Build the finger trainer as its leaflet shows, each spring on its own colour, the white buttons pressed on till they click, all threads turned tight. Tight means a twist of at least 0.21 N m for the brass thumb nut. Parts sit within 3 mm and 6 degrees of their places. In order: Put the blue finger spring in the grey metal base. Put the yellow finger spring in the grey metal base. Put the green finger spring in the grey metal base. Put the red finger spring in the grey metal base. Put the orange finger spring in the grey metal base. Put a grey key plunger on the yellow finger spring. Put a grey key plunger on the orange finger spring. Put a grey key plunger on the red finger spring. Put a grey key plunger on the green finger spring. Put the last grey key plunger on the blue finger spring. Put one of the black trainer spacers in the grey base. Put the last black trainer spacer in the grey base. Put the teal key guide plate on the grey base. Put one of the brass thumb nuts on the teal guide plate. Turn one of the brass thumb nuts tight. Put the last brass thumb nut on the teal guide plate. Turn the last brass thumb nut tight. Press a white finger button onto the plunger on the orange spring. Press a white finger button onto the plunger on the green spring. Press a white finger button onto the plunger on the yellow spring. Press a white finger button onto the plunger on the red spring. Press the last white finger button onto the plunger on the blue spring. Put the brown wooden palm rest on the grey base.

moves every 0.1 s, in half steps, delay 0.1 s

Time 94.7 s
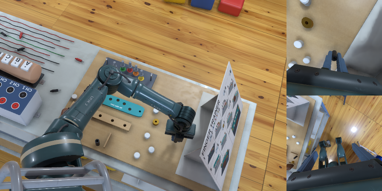C560 R544727262500600500531500405110e554683188 L556793364500600500599500483016e486723388

L474454580500470502500
L471470592500470500500
L468482596500470500500
L468484598500470500500
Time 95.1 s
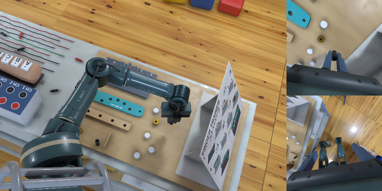C560 R544727262500600500531500405110e554683188 L550784382500600500600500506016e477719393

L468486596502470500500e463484511
L468486596502470500500
L468486596500470500500
L468486598500470500500
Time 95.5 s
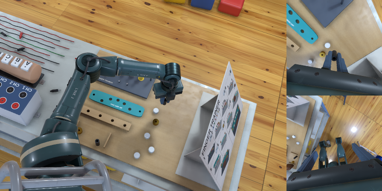C560 R544727262500600500531500405110e554683188 L543781404500600500596500529016e469717395

L468486598502470500500
L468486596502472500500
L468486596502472500500
L470488590502472500500
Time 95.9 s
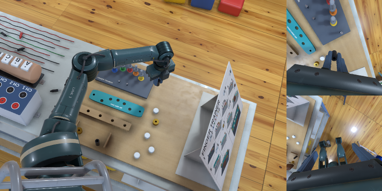C560 R544727262500600500531500405110e554683188 L535778425500600499587500550016e466716396

L476490567502478502500
L485494542502486502500
L496496522
hold
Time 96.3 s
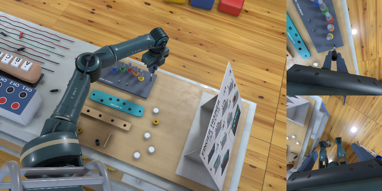C560 R544727262500600500531500405110e554683188 L531776438499600500579501562016e469716395

hold
hold
L498510500
L496520499500500498500
L498522500
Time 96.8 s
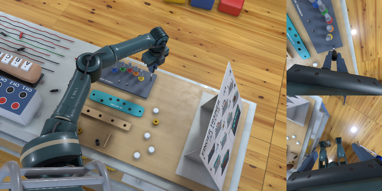C560 R544727262500600500531500405110e554683188 L531776438499600500579501562016e470716395

L500520500
L500518500
L500514500
hold
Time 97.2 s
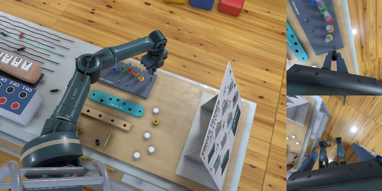C560 R544727262500600500531500405110e554683188 L531781438500600500579500562016e469718395

L500502498
hold
hold
L500518500
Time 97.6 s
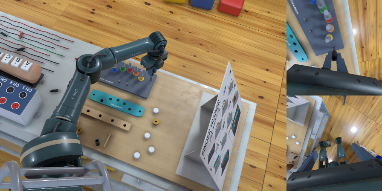C560 R544727262500600500531500405110e554683188 L531782438500600500579500562016e469718395

L500536500
L500548500
L500550500
L500540500498500500500
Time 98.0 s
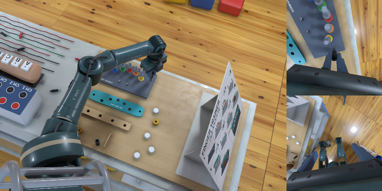C560 R544727262500600500531500405110e554683188 L531789438500600501579500562016e470721395

L498528498
L498514498
hold
hold
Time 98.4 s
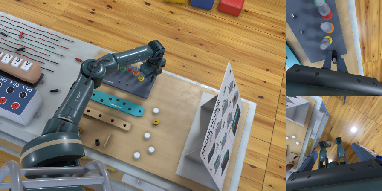C560 R544727262500600500531500405110e554683188 L531795438500600500579500562016e472724394

L498504498500500502514
hold
L500502500500500500500
hold
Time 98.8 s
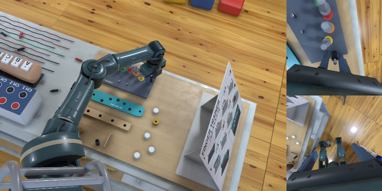C560 R544727262500600500531500405110e554683188 L531796438500600500579500562030e472724394

L500488502500498500500
L500470500502494500500
L498442498504484501504
L494416491504474503500
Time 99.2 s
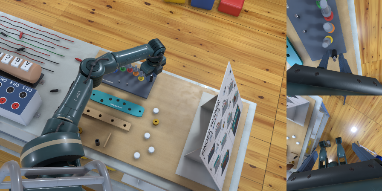C560 R544727262500600500531500405110e554683188 L530791438500600501576500565030e471723394

L477424471505464505500
L457462440505456507500
L441494419505452507500
L435508409504450509500
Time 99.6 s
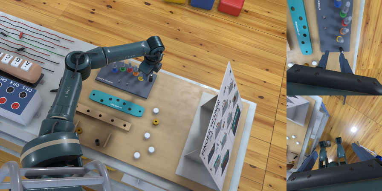C560 R544727262500600500531500405110e554683188 L524778429495600504555500584034e460717397

L433514407502450509500
L433516407500450508500
L434516405500450510500
L434514405498452510500
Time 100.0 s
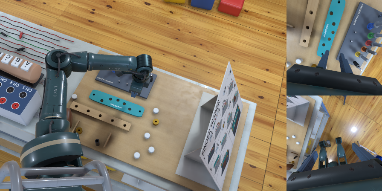C560 R544727262500600500531500405110e554683188 L509781409487599503520499598034e444716397

L434514403498452510500
L432516403498450512500
L432516405496450511500
L434514405494450509500
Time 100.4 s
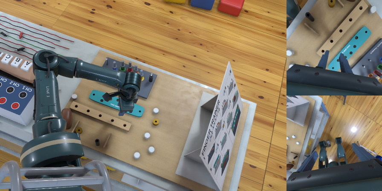C560 R544727262500600500531500405110e554683188 L495784388479598497483499598034e434715396

L434514403494450509500
L434514401494452509500
Re500500500 L444512413494458509500e464500487
L460508437494468507500
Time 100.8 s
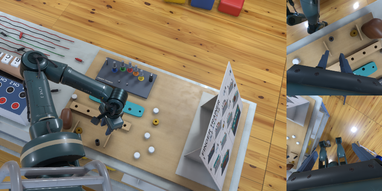C560 R544727262500600500531500405110e554683188 L481787367476596486449499586034e425713393

L477504463495480503500
L489504484
hold
hold
